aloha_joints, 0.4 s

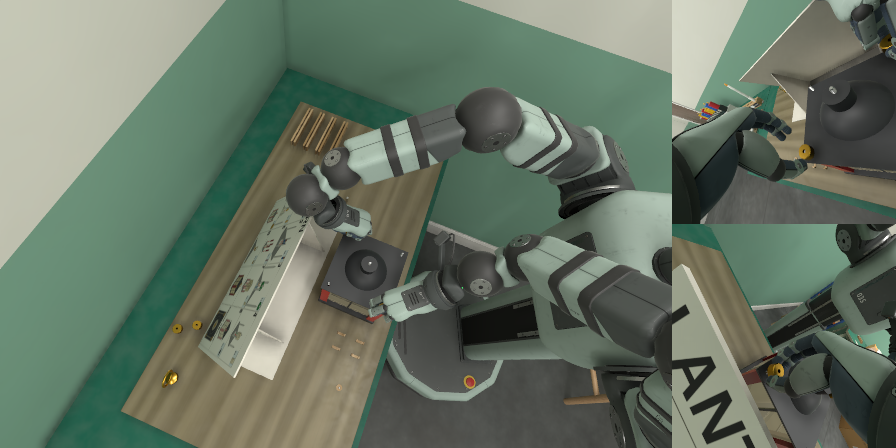R joints 121 -4 11 63 -19 -94 -150, 498 -123 203, 2 0 -100, -100 -1 -2, 14, tips 11 26 105, 20 52 105, 4 53 105, -9 36 46. L joints 150 -11 54 125 57 -5 54, 420 35 223, 7 3 -100, -93 -36 -7, 39, tips 13 -14 104, 20 -66 105, 6 -66 105, -8 -34 55. Torso joints 727. Base. Camera 572 147 880, -6 -38 -92, -100 -5 8
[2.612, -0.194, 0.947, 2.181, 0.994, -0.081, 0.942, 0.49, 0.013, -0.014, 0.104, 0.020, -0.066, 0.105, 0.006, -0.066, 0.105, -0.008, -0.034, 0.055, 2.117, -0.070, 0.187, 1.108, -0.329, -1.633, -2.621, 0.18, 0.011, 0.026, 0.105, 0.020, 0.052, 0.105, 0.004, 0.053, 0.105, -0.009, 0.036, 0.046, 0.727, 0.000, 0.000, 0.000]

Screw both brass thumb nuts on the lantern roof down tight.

[2.613, -0.193, 0.947, 2.182, 0.994, -0.081, 0.943, 0.49, 0.013, -0.014, 0.104, 0.021, -0.066, 0.105, 0.006, -0.066, 0.105, -0.008, -0.034, 0.055, 2.126, -0.070, 0.182, 1.130, -0.335, -1.619, -2.620, 0.01, 0.013, 0.041, 0.101, 0.018, 0.045, 0.103, 0.005, 0.046, 0.103, -0.009, 0.036, 0.046, 0.727, 0.000, 0.000, 0.000]
